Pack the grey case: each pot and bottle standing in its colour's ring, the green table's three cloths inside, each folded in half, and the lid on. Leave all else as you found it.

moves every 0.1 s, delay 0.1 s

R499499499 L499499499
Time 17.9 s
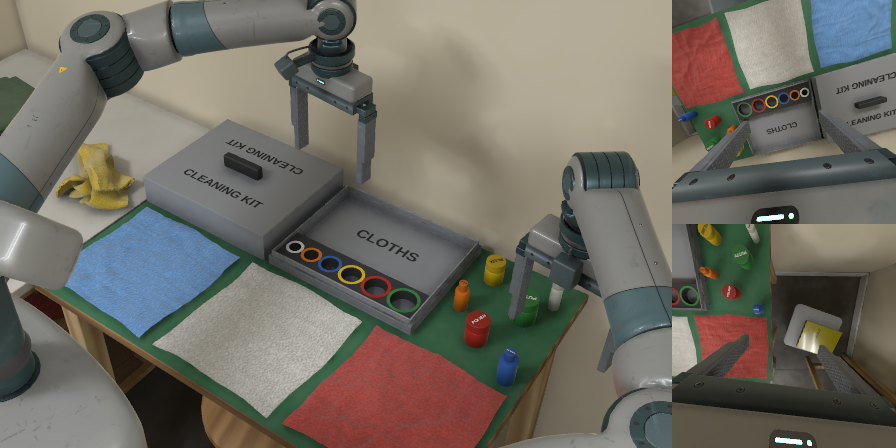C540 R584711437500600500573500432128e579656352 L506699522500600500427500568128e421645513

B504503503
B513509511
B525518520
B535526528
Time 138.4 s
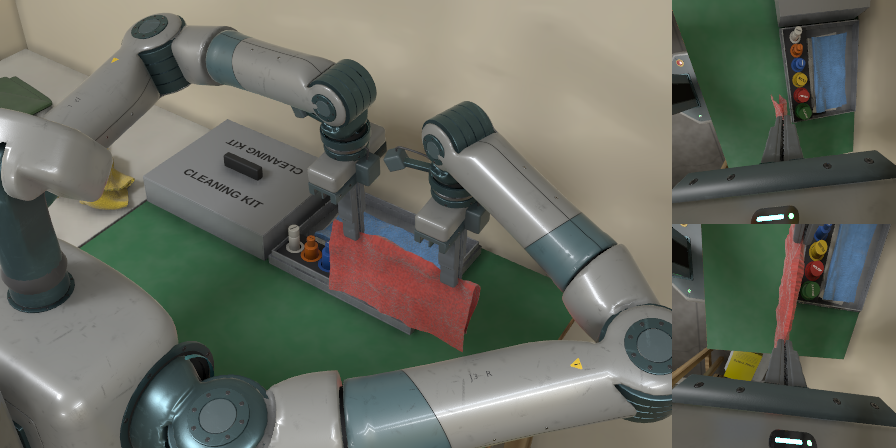C540 R549707464507599511557487581002e585661384 L515707489508599511557486581002e440652527

R498497545505500496500 L498497546506500496500
R499498546505500496500 L498498546505500497500
R499499546505500496500 L498499546505500497500e479502512
R499499546505500496500 L498499546505500497500e479501511
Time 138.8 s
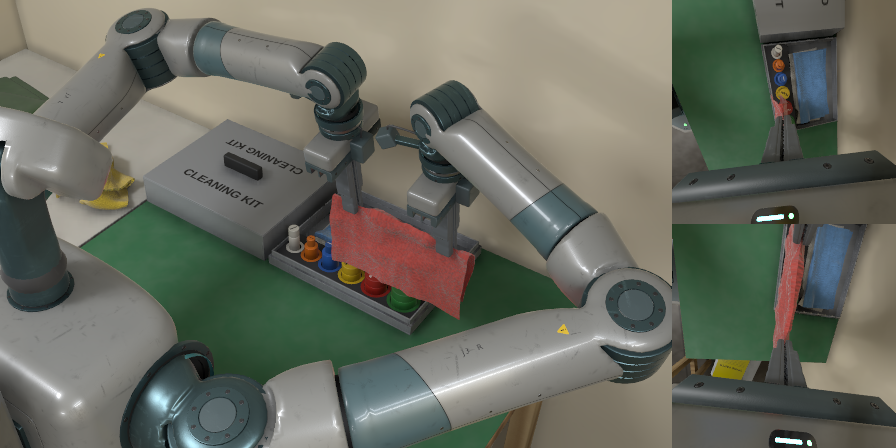C540 R549706479511598516556480580002e583659395 L514706504512598517557479580002e433652532

R498499545505500496500 L498499546505500496500
R498499545506500496500 L498498546505500496500
R499499546506500496500 L498499546505500496500
R499499546506500496500 L498500546505500497500
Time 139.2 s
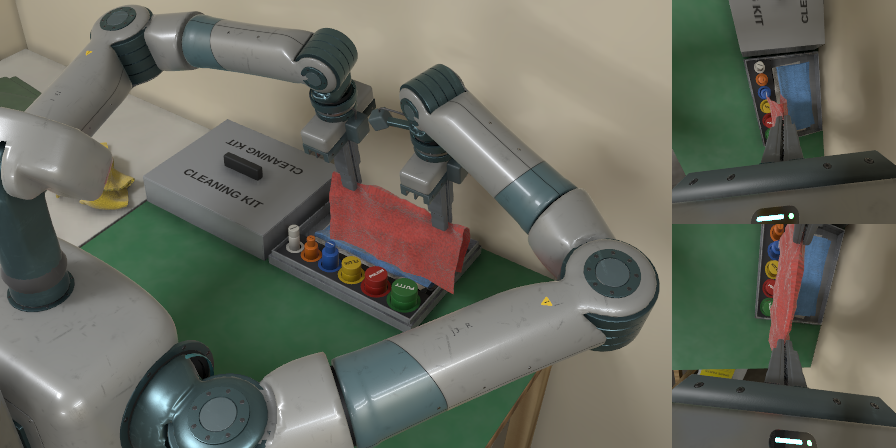C540 R549706494515596522556474579002e580659406 L514706519516596522556473579002e426653535

R500500546505500496500e487499531 L499500546505500497500
R502500545505500496500 L501500545506500497500
R504501545505500496500 L503500545506500496500
R505502545505500496500 L505501545505500496500
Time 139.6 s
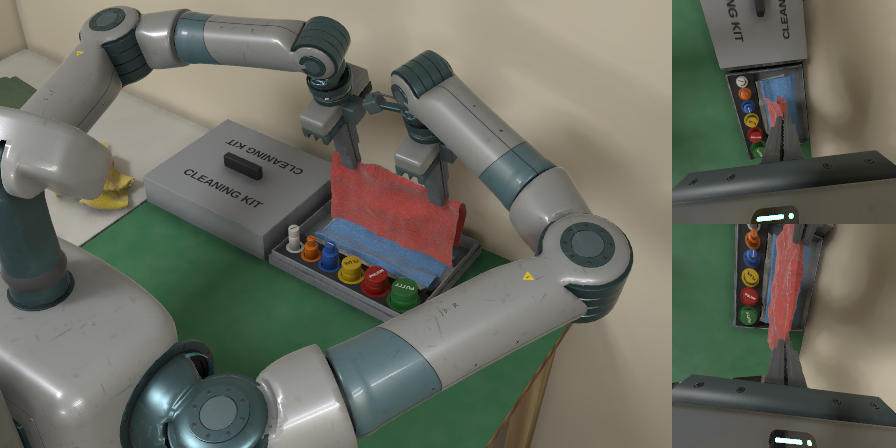C540 R549706509519595527555467577002e576658416 L514707534519594527555467577002e421654538

R507503544505500497500 L507503544504500497500
R510504544504500497500 L509504544504500497500
R513505542504500497500 L512506542504500498500
R515508541504500497500 L514508541504500497500e507507499
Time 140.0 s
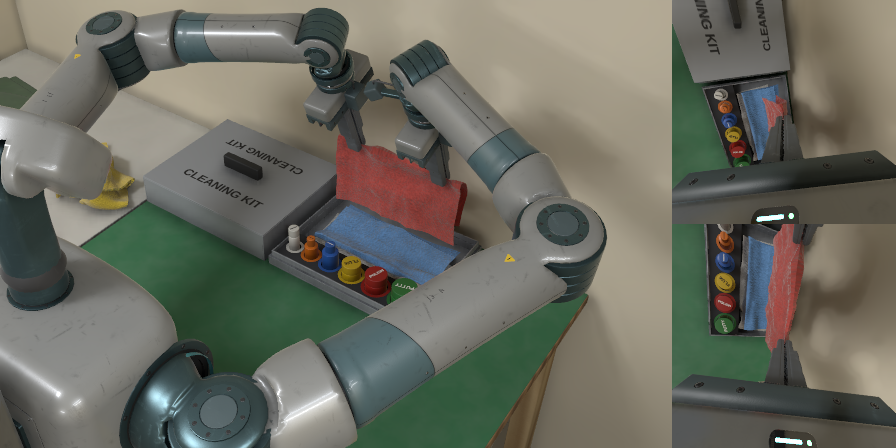C540 R552708524522593530553463576002e571660425 L517708549522593531554462575002e419657539

R515511538504500497500 L514511538504500497500
R513517531 L512516531
R510521523503500498500e492513515 L509521523
R506523514502500499500e496513508 L505523514
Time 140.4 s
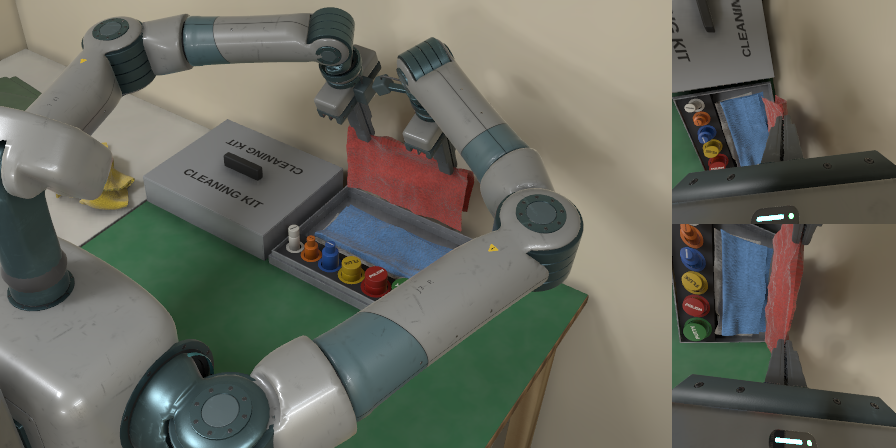C540 R557712536524591533552459575002e567663433 L522712561524591534553459574002e420659539

R504523507 L503522507
R501519502 L501518502
R500514500 L500513500
R500507499 L499508499
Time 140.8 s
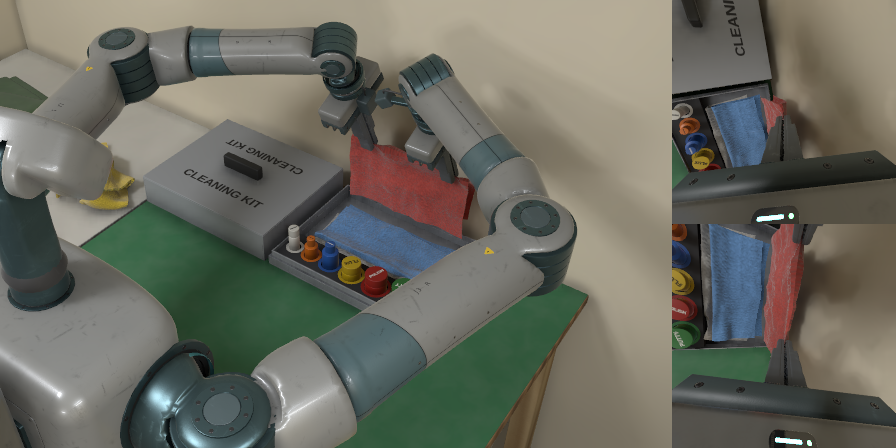C540 R558719539524591535552458574002e566666435 L523719564524591534553458574002e421664540

R500503499
hold
hold
hold
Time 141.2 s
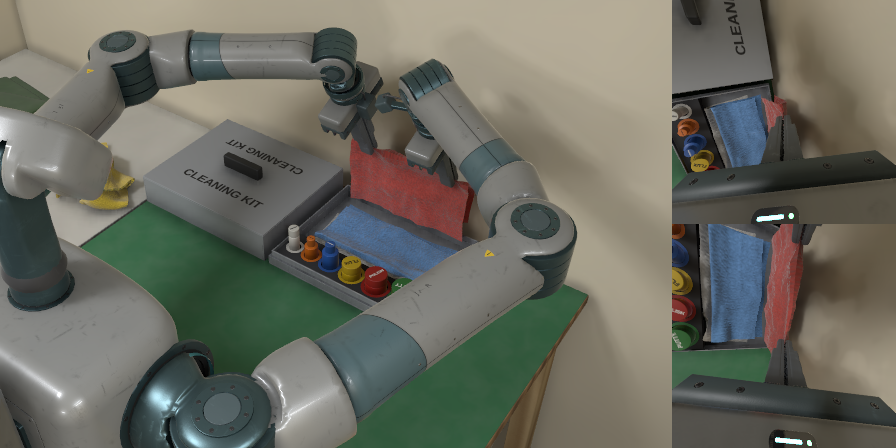C540 R558721539524591535552458574002e566668435 L523721564525591534553458574002e421665540

hold
hold
hold
hold
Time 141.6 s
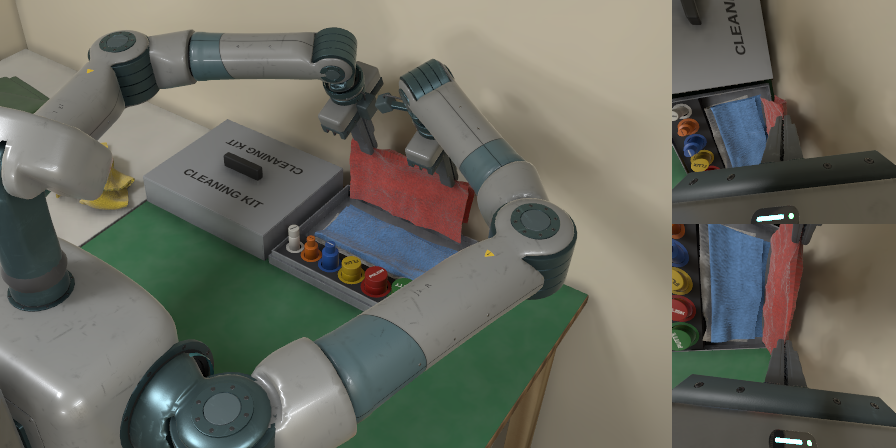C540 R558721539524591535552458574002e566668435 L523721564525591534553458574002e421665540

hold
hold
hold
hold
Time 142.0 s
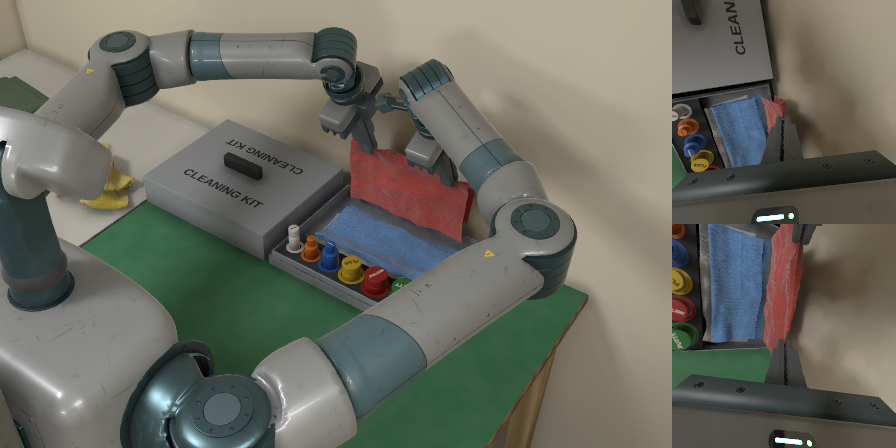C540 R558721539524591535552458574002e566668435 L523721564525591534553458574002e421665540

hold
hold
R500501499 L500501500
R500503500 L500504500
R500507500 L500507501
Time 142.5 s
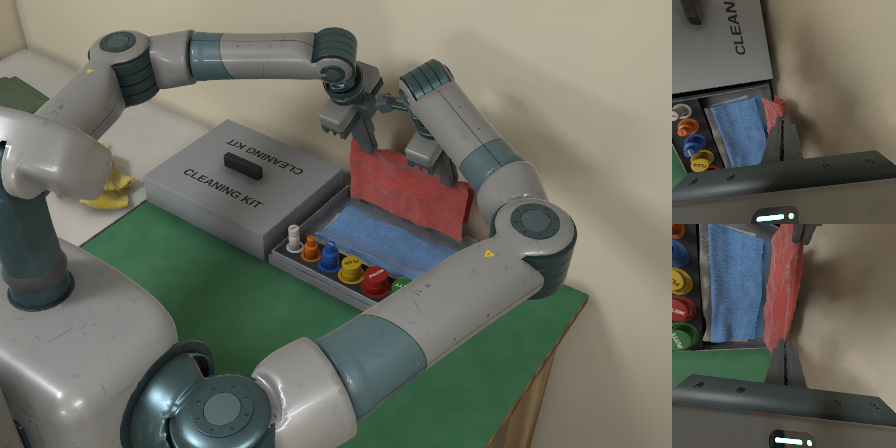C540 R558721539524591535552458574002e566668435 L523721564525591534553458574002e421665540

R500510501 L500510501
R500513500 L500513500
R499515498 L499515498
R496515494 L496516494
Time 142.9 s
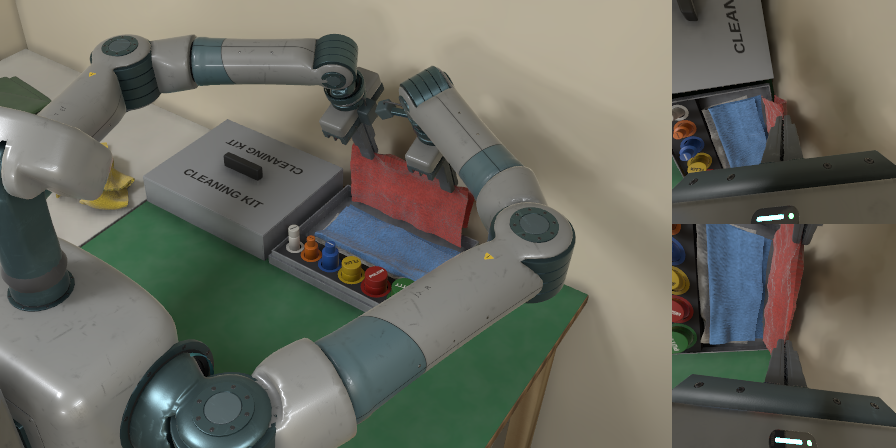C540 R558725540524591535552458574002e566670435 L523725564525591534553458574002e422667540

R494515491 L493515491
R492513489 L491513489
R491512488 L491513488
R491512488 L491513488
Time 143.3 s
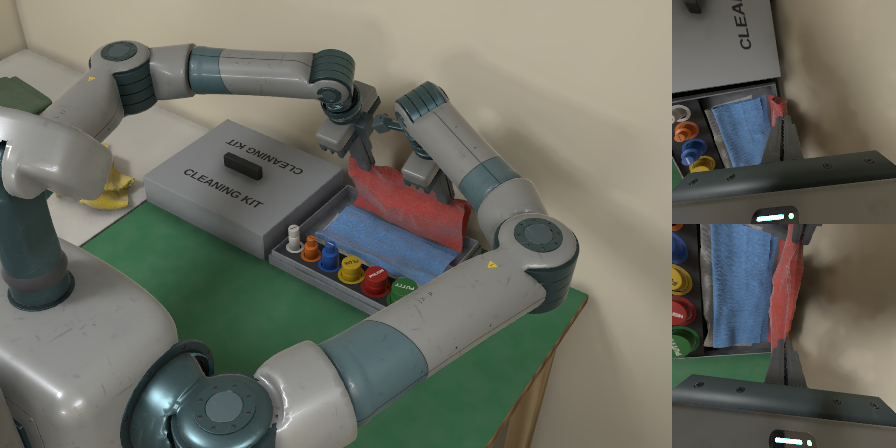C540 R557730537524590535552457574002e568673433 L522730562525591535553458574002e420670541

R491513487 L491513488
R492514488 L491513488
R491514488 L491513488
R491513488 L491513488
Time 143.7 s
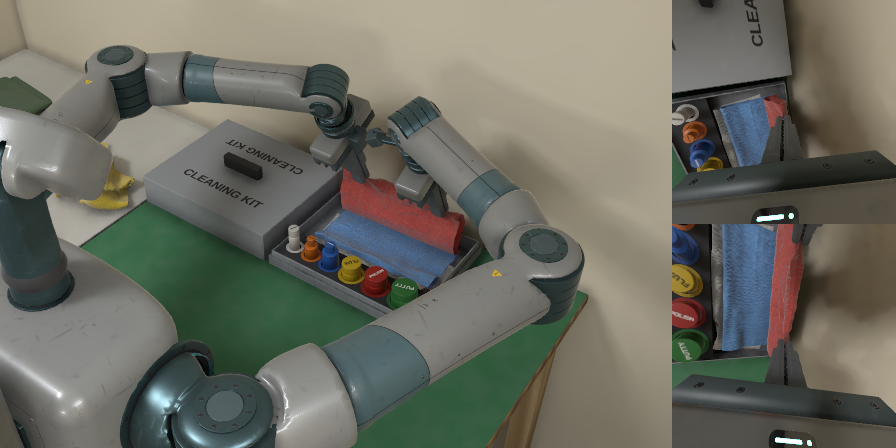C540 R554735533524591535552457574002e569675431 L519735558525591534553458574002e418673542

R491513488e504506496 L491513488e495506502
R491513488e503504497 L491513488e498504501
R492514488e503506495 L492513488e498507501
R491514488 L492514488e498510501
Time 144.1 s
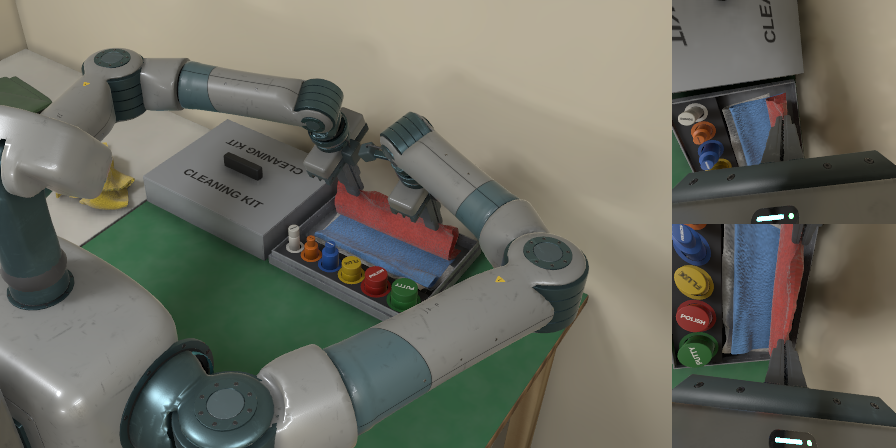C540 R551739530525590535552457574002e570677429 L516739554524591535553458574002e416675543

R492514488 L492513488e498510501
R491513488 L491513489e497507502
R491513488e501508498 L491513488e497508501
R491513488e502511496 L491514489
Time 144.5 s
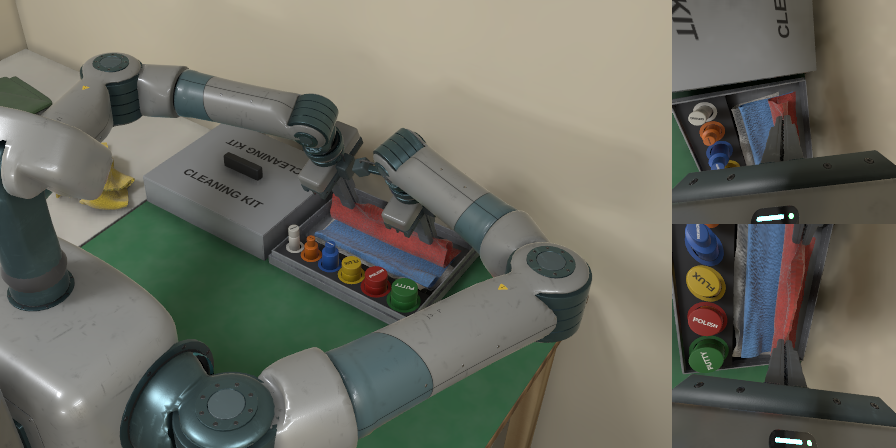C540 R549744526524591535552458574002e572679428 L514744551524591535553458574002e414677543

R492513489e502510496 L491514488
R493512490 L492513490
R494510491 L493510491
R494507492 L495507493
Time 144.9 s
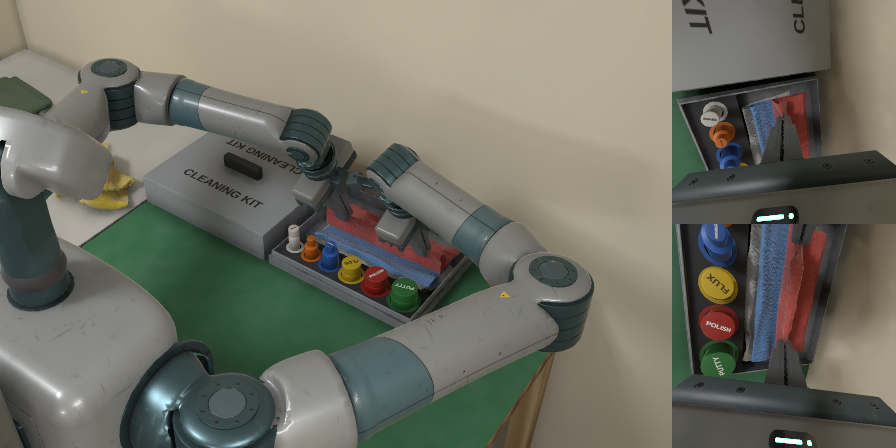C540 R546748523524591535552458574002e572682426 L511749548525591534553458574002e412680544

R496505494 L496505494
R497503496 L497503496
hold
hold
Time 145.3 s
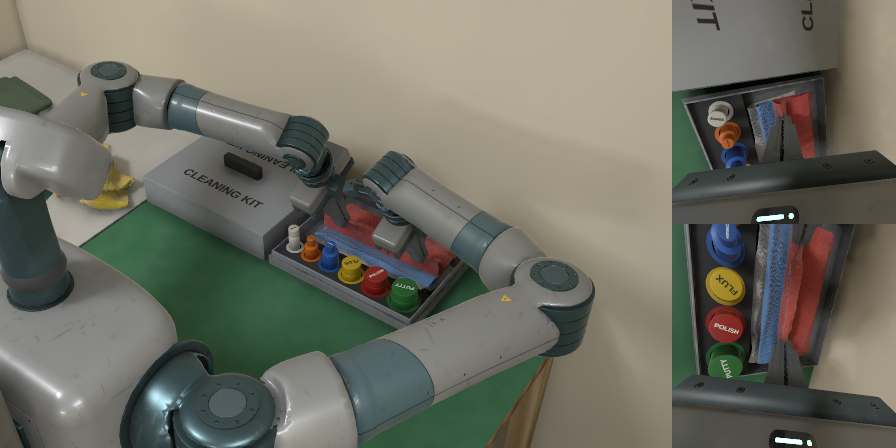C540 R545750521524591535552458574002e573683425 L510751546525591534553458574002e412681544

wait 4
L500499499
hold
hold
hold
R499499499500500500520 L499499499500499500520
hold
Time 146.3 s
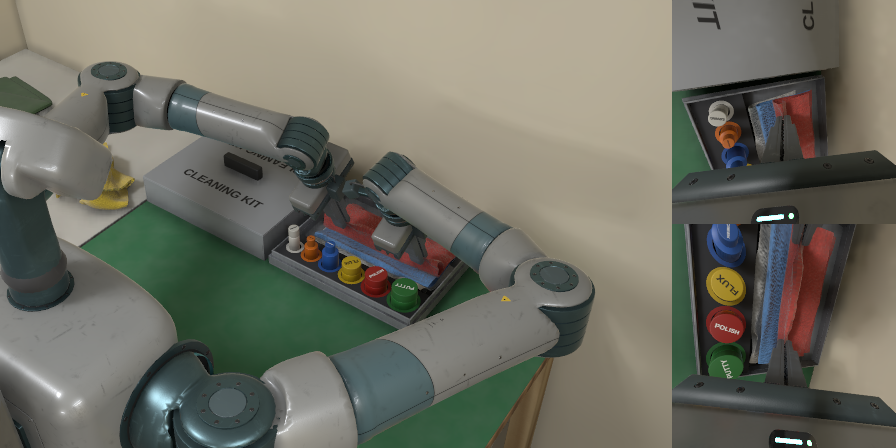C540 R545751521524591535552458574003e573684425 L510751546524591534553458574004e412681544

hold
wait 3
R499494499 L499493498
R498489498499500501500 L498487497498501501500
R498481497497500502500 L497477496497500502500
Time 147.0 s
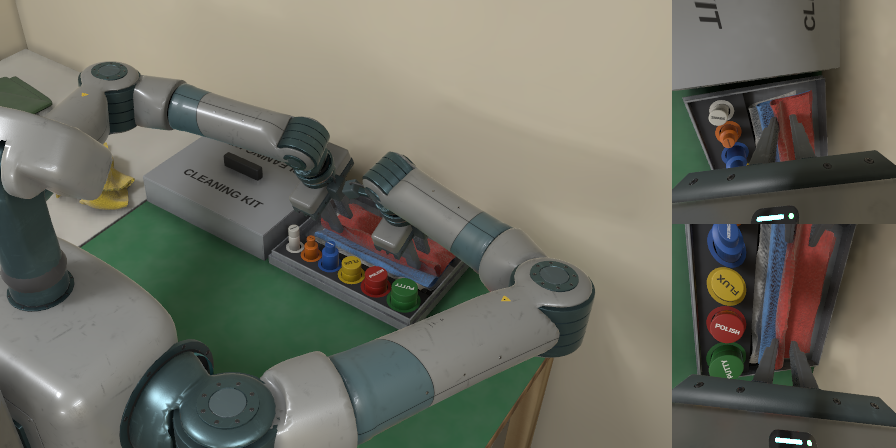C540 R545751521524591534552458574022e573683425 L510751546524591534552458574022e412681544

R497476495496500503503 L496470495494500504504
R496468495493500505500 L494462495491500507500
R496464493491500507503 L491458496488500509500
R500463488489500508500 L480464504487500509500e497478500
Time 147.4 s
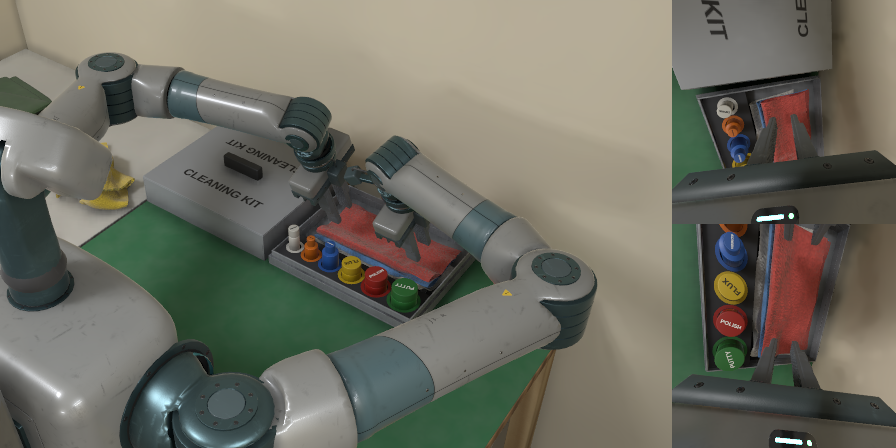C540 R544744520521593531553462576025e573679426 L509742544521593529554464576026e413676544

R506467482489500508500 L470474515489500507505e484485504
R514477474491500506500 L461486524491500506500e475492506
R520485470493500505500e511490479 L458492529493500505500
R524493466494500504500e513497475 L457496530494500505500
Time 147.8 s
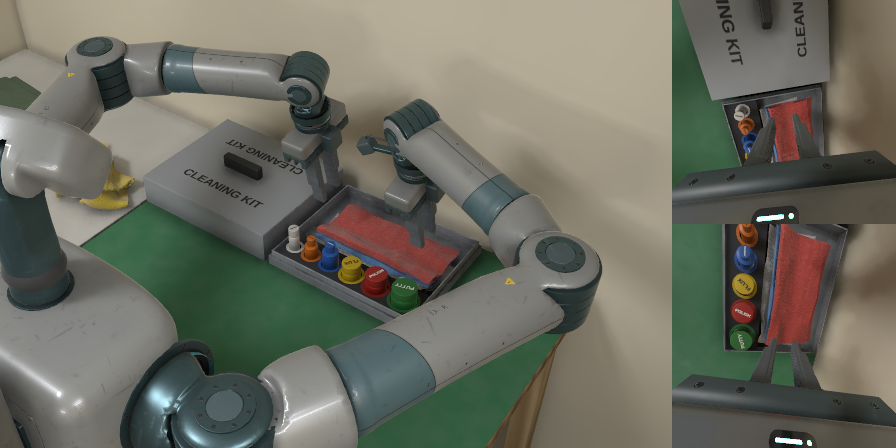C540 R546733515513597520556476579026e573673425 L502733548512598517556479580031e409670544

R527494466495500503500e513496474 L457496531494500505505
R526496465495500503500 L457497531494500504500
R526497465495500503500 L456498531494500504500
R526496465495500503500 L456498531494500504500
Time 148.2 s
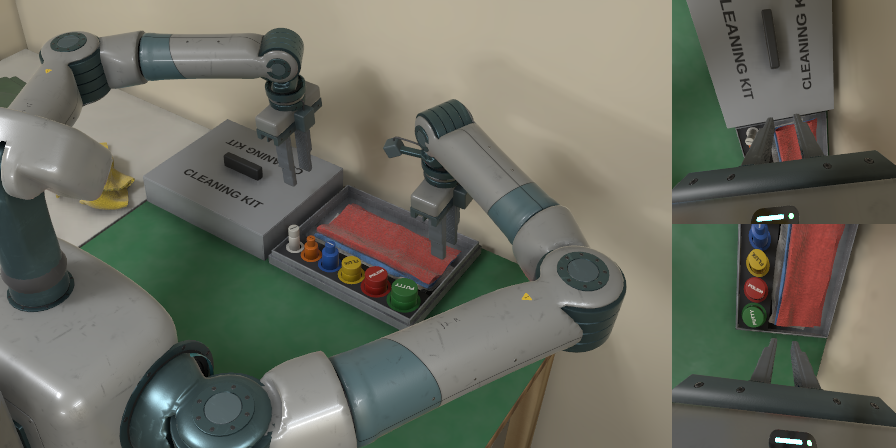C540 R554731504509599514557483581026e578671416 L488732558507599509557488581036e398669546

R527496465495500503503 L457498531494500505504
R527496465495500503500 L457500531495500505500
R527496466495500503500 L458503530496500504500
R527496466495500503500 L460511528
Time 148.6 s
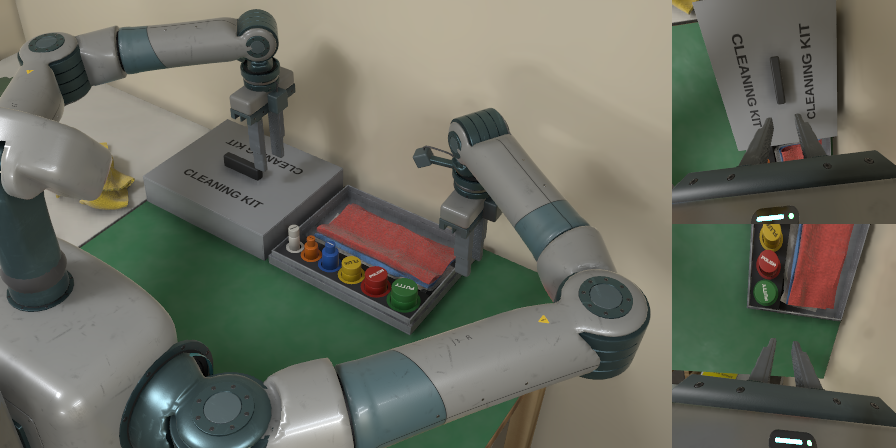C540 R563730493506599508557490581029e582672406 L474731569502600502558497582040e389670547

R526496466495501503500 L465519524
R523496469496501503500e506499476 L475527516
R520497473496500503500e504496482 L487530508
R516497479e503497486 L495528502e500512500
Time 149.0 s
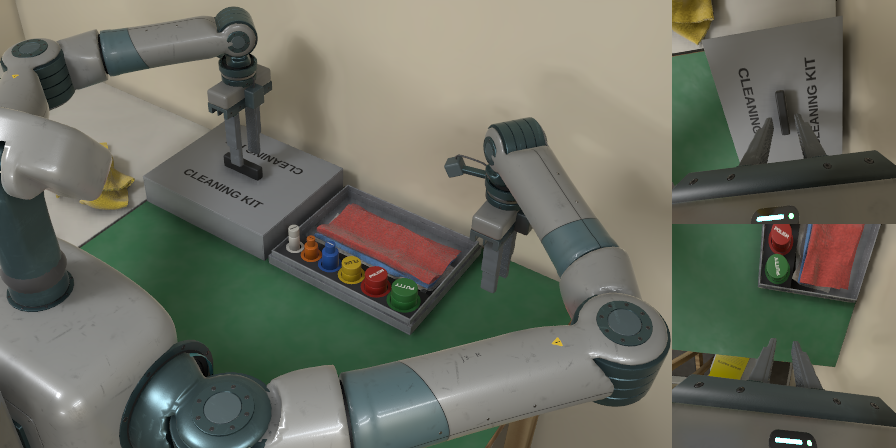C540 R572729483502600503558496581029e584672397 L462737577500600500558500582040e382674548

R512498484498500501500 L499523500
R507498490 L500513499
hold
L499501499
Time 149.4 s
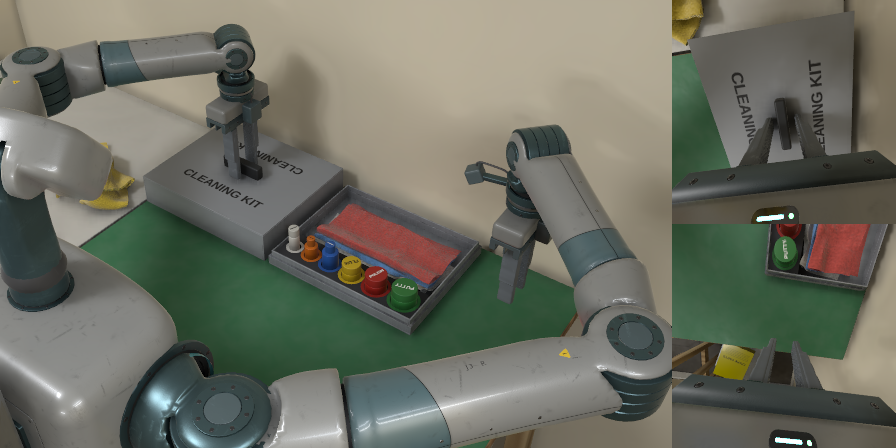C540 R577729477500600501558499582029e585671392 L461745578500600500558500582040e381677548

hold
hold
L499500499500500500460
hold
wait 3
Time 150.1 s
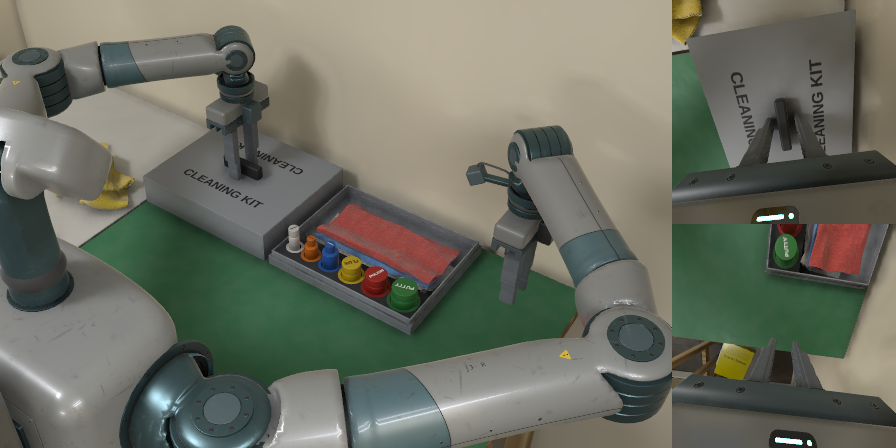C540 R577729476500600500558499582029e585671392 L461745578500600500558500582040e381677548

hold
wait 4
L499497500
L499494500
L499488500
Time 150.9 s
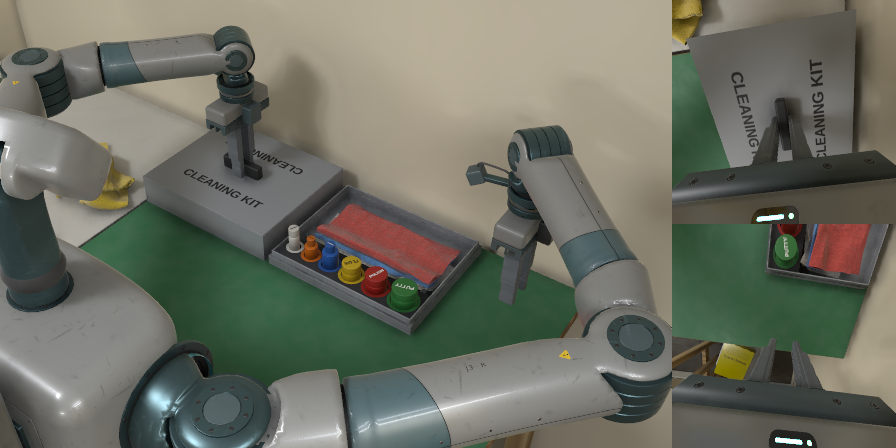C540 R577729476500600500558499582029e585671392 L461745578500600500558500582018e381677548

L500481499
R499498498 L500474498
L500469498
L500464499
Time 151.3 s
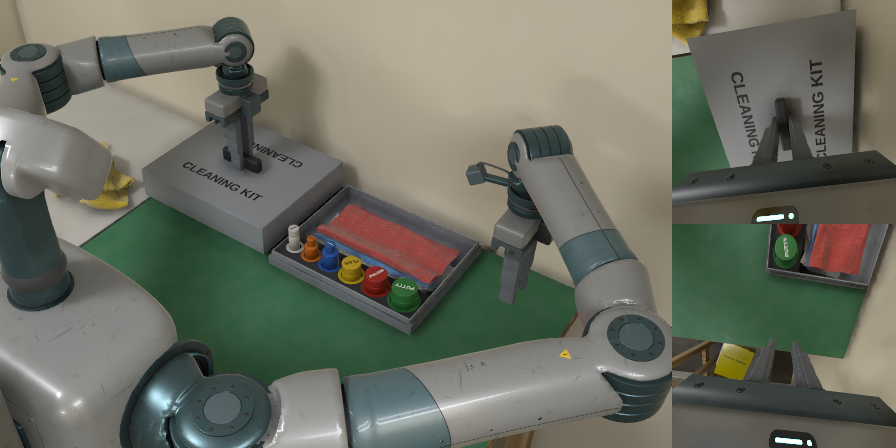C540 R577729476500600500558499582029e585671392 L461740578500600500558500582018e381675548

L500461499
L503460497
L508462493e511480498
L517472487
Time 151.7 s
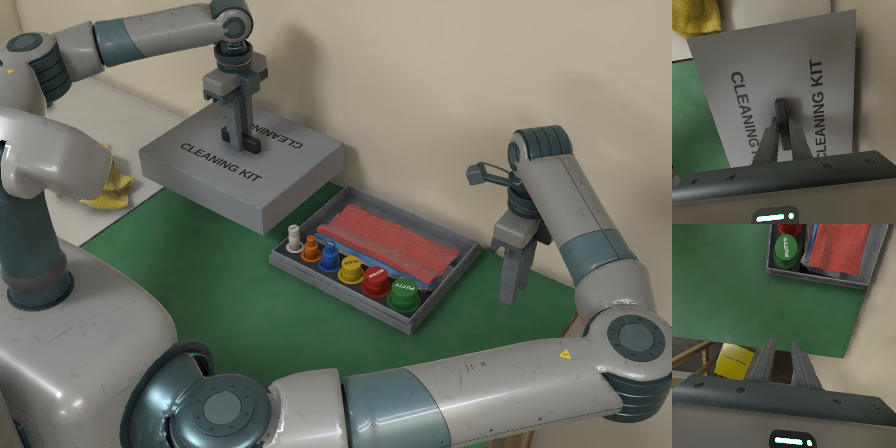C540 R577729476500600500558499582029e585671392 L461728577500600500558500582018e381670548

L524482481
L530492477
L532496476
L532498475
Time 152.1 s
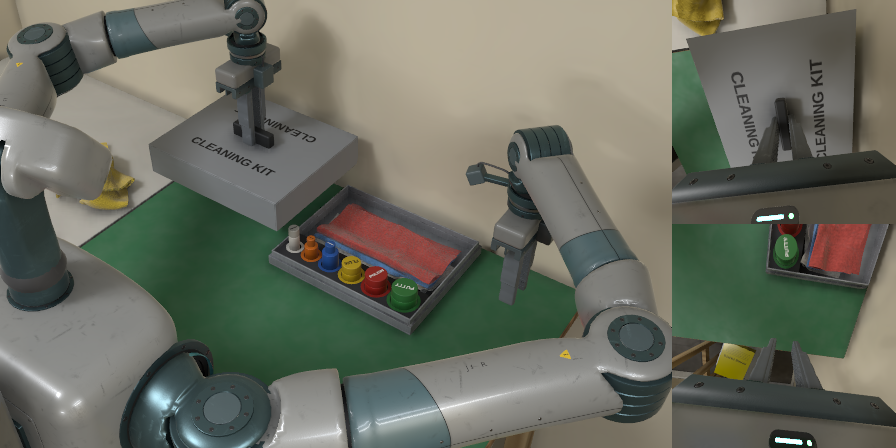C540 R577729476500600500558499582029e585671392 L469722572500600500558500582018e387666547

L532498475
L532498475e531499496
L532498476e531497495
L532498476e531496494
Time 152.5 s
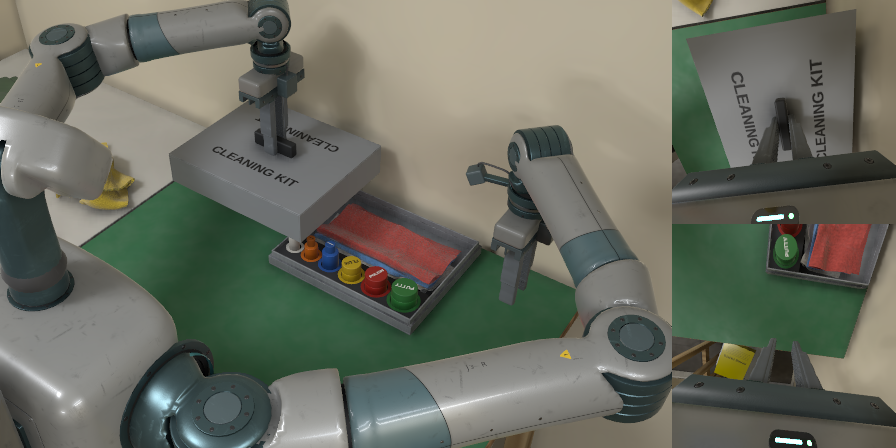C540 R577729476500600500558499582029e585671392 L480722564500600500558500582018e396666546

L532498476
L532498476
L532498475
L532498476
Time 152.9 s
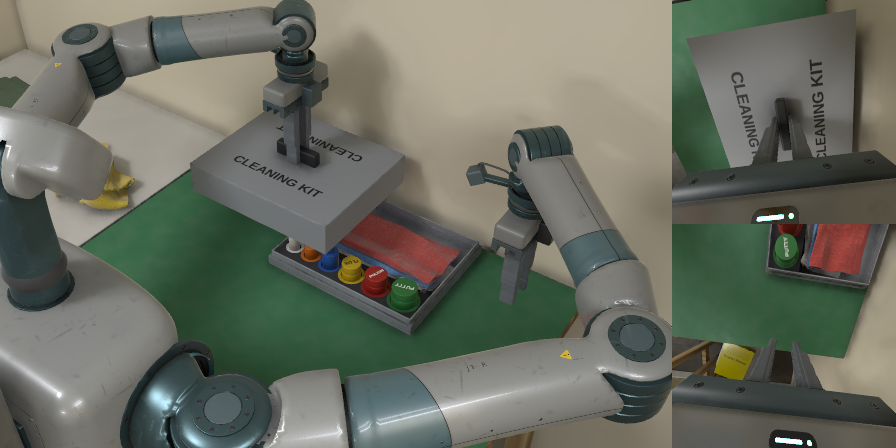C540 R577729476500600500558499582029e585671392 L491722556500600500558500582018e406665545

L531498476
L531498476
L531498476
L532498475500500499500e534498487
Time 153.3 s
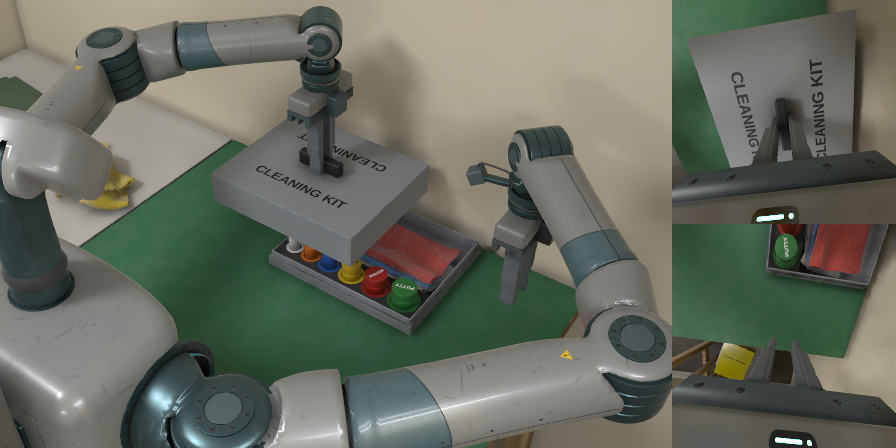C540 R577729476500600500558499582029e585671392 L502722549500600500558500582018e416665542

L532498476e533499486
L532498476e534499485
L531498476e536498483
L531498476
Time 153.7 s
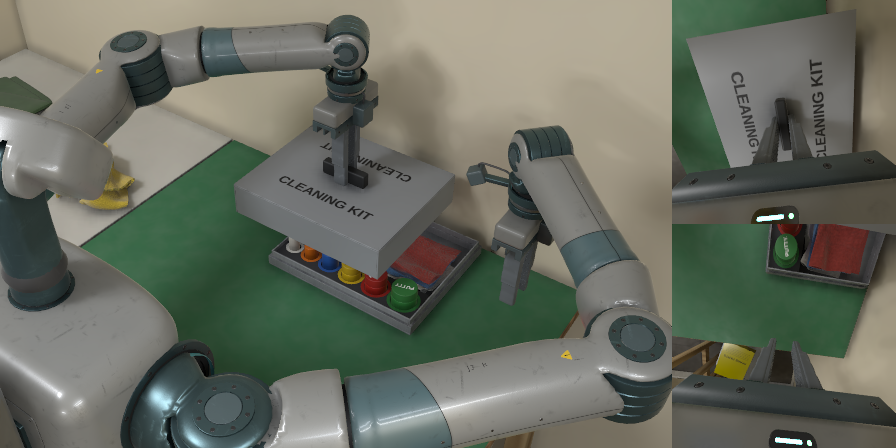C540 R577729476500600500558499582029e585671392 L513722541500600500557500582018e426664538

L531499476
L528504478
L524512481
L515520487
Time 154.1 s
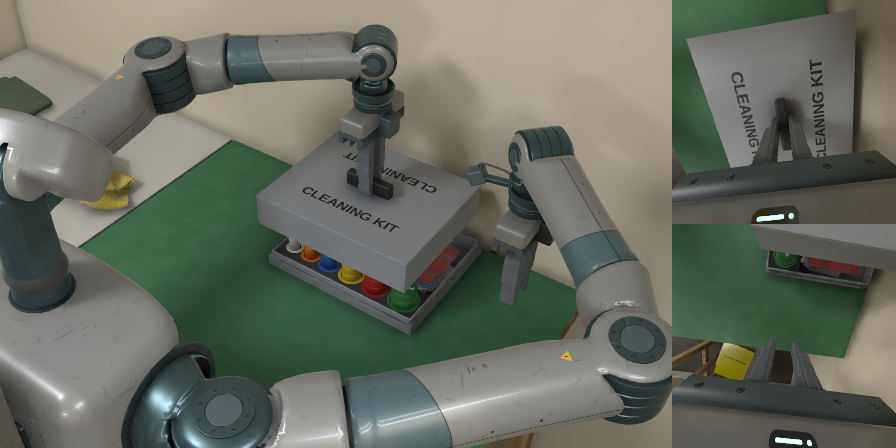C540 R577729476500600500558499582029e585671392 L523723534500600500558500582018e437664532

L507525494
L501524498
L498522499
L498516500
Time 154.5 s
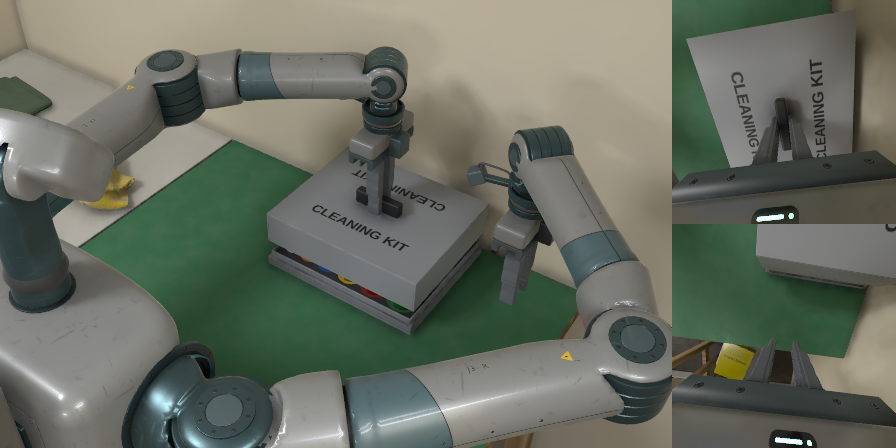C540 R577729476500600500558499582029e585671392 L526732531500600500558500582018e441668530

L498511499
L498506499
hold
hold
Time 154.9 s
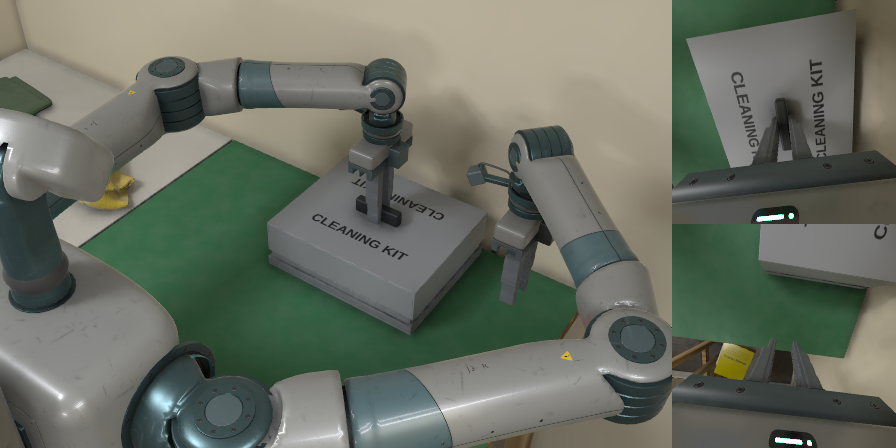C540 R577729476500600500558499582029e585671392 L526736531500600500558500582018e441672531

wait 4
L498498500
hold
hold
hold
L498499500
L498500500
L498502500
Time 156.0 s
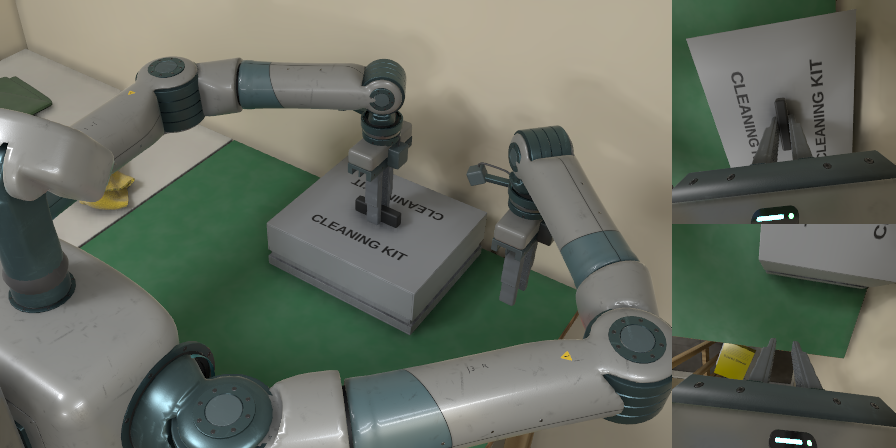C540 R577729476500600500558499582029e585671392 L526736531500600500558500582018e440672531

L498502500
L498502500
L498502500
L498502500
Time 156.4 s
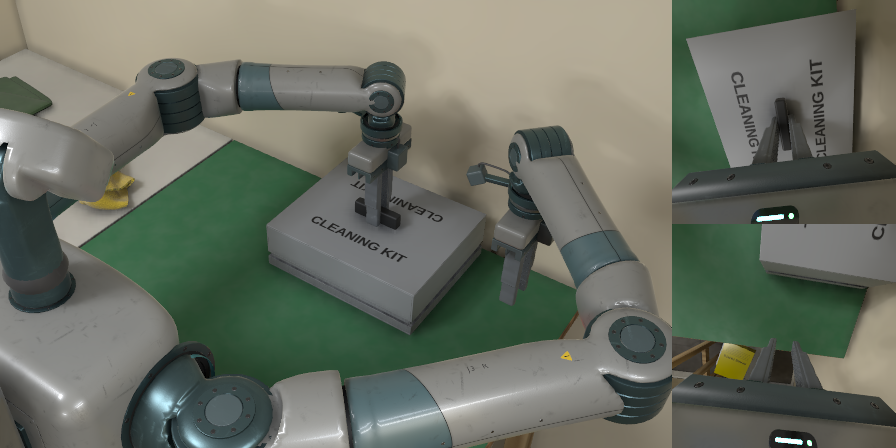C540 R577729476500600500558499582029e585671392 L526737532500600500558500582018e440673531

L498502499
L499502499
L499502499e503499498
L499503500
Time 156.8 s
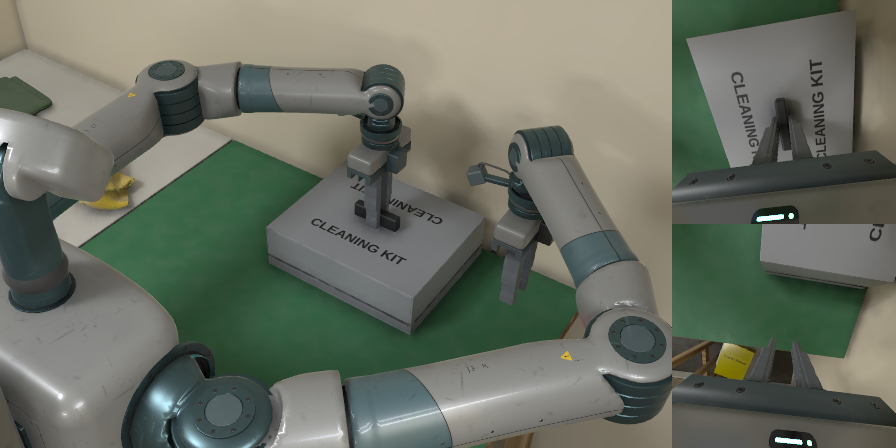C540 R577729476500600500558499582029e585671392 L526739532500600500558500582018e440673531

L498502500
L498502500
L498502499
L499502499
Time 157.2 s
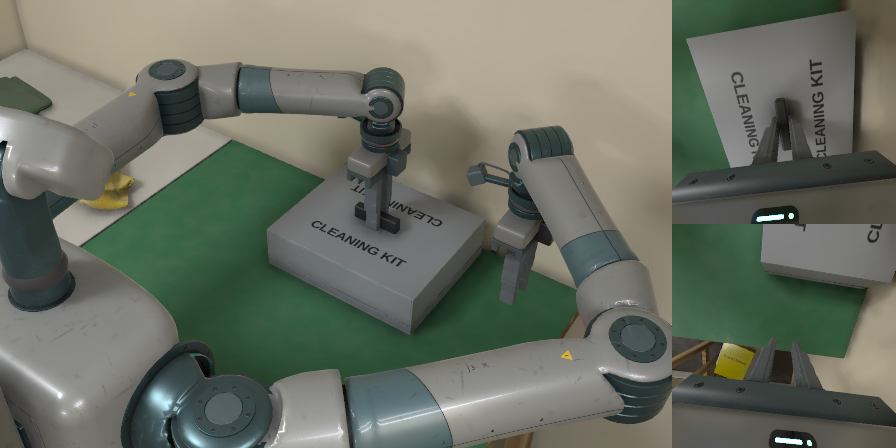C540 R577729476500600500558499582029e585671392 L526740532500600500558500582018e440673531

L499502499
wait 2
L498503499
L498505499
L498506499
L499507499
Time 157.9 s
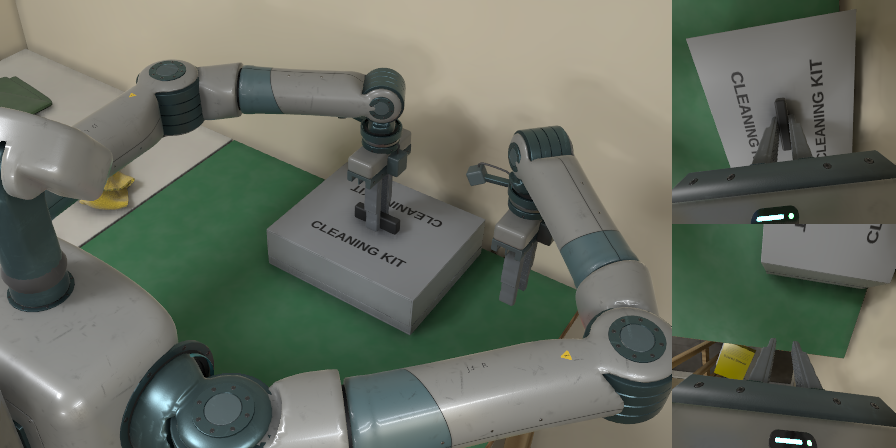C540 R577729476500600500558499582029e585671392 L526740532500600500558500582018e440673531

hold
L499508499
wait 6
L499499500
hold
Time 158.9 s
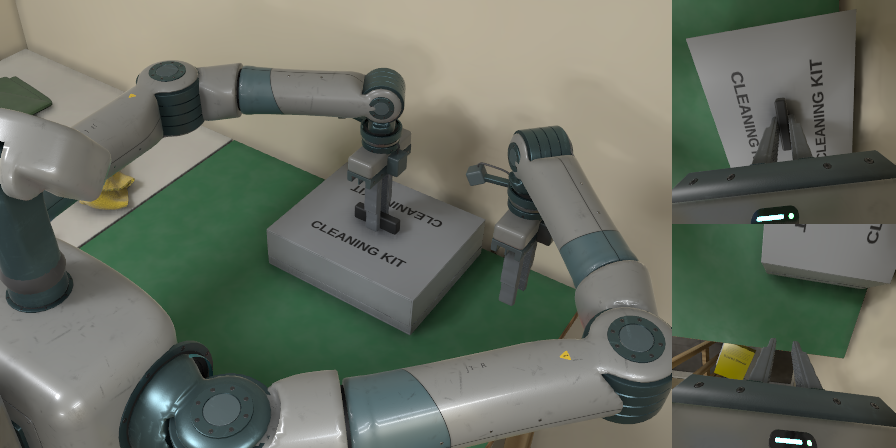C540 R577729476500600501558499582029e585671392 L526740532500600500558500582018e441674531

hold
hold
hold
L498498499
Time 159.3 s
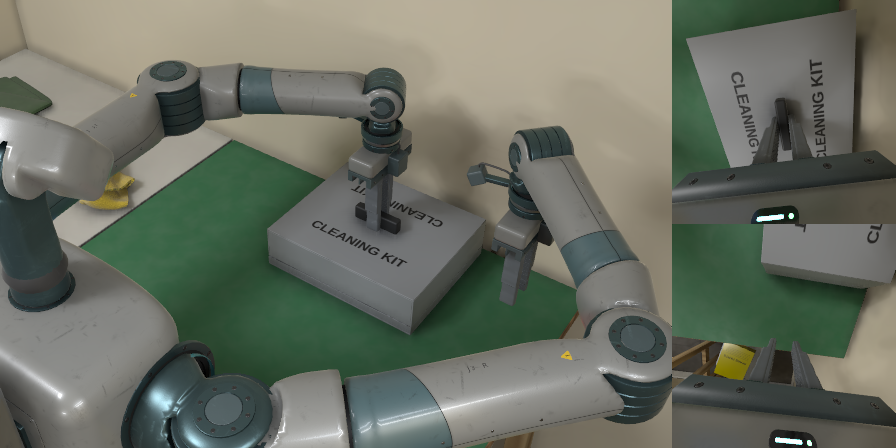C540 R577729476500600500558499581029e585671392 L526740532500600500558500582018e441673531

hold
hold
hold
L499499500500500500526
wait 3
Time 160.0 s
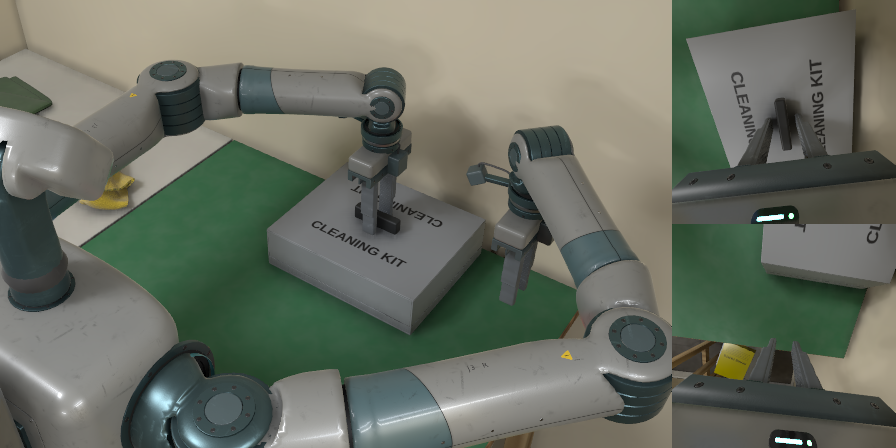C540 R577729476500600500558499582029e585671392 L526740532500600500558500582044e441673531

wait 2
R498498499500500500505 L498498499
R497496498500500500515 L497496499500500500504
R497495496 L498486499
R496493495500500500529 L497476499500500500507
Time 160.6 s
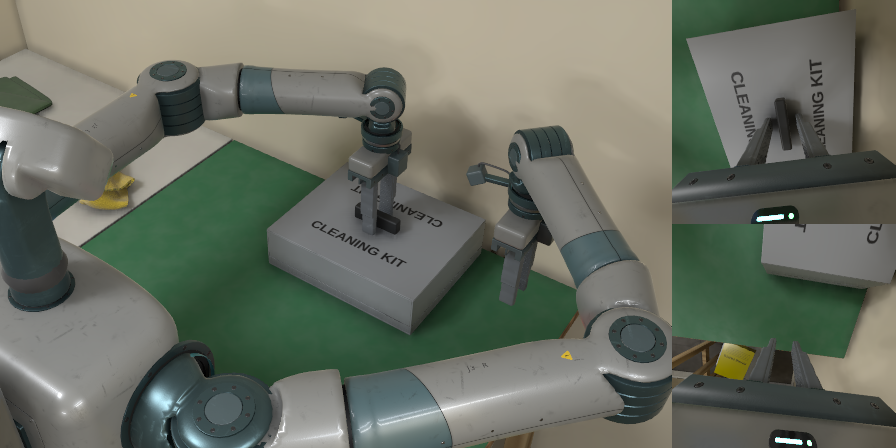C540 R577728476500600500558500582029e585671391 L526740532500600500558500582048e441673531

R495491493 L493464499
R494490492500500500535 L486459498500500499515
R494489491 L473463498
R494489491500500500514 L462471498500500500515
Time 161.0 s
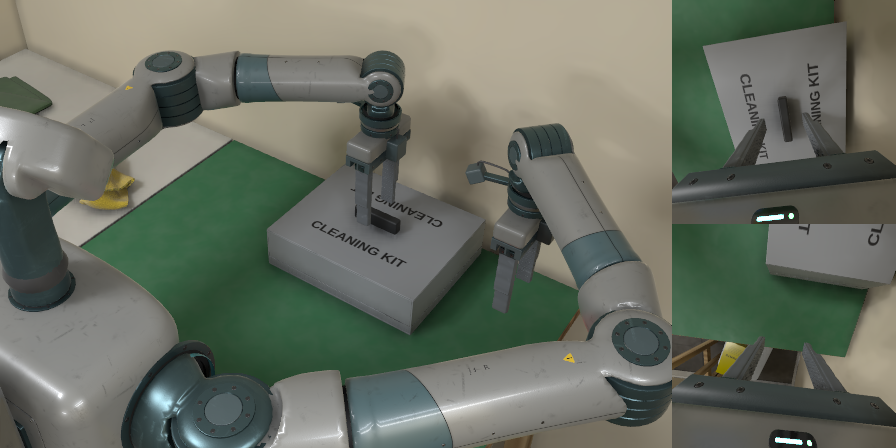C540 R576726474500600500558500582072e586670390 L525731531500600500558500582070e439669531

R494489491 L454477497e460488519
R495489491500500500514 L451480496499500500514e460487518
R495489491 L450481496e459488517
R494489491500500500514 L450481496500500501515
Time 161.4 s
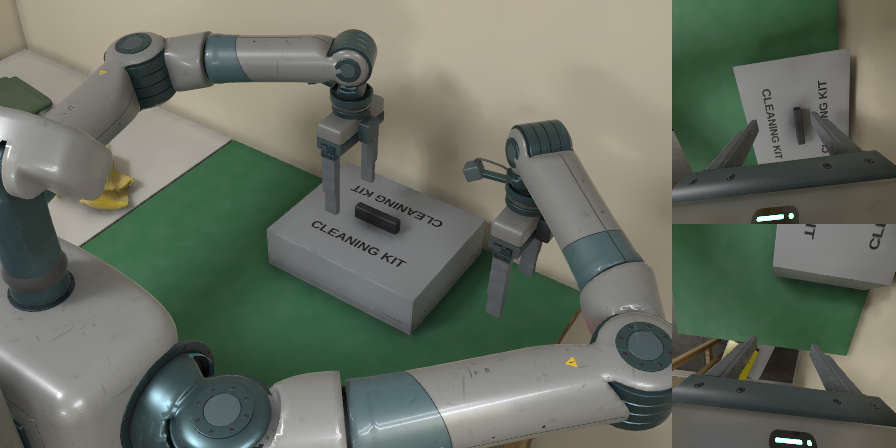C540 R575723471500600501558499582100e586669387 L512722531501600501558499582099e427664537

R494489491 L450481496500500501500
R494490491499500500510 L451481496500500501509
R495490491 L455483496
R495491493500500500504 L461485497499500500505
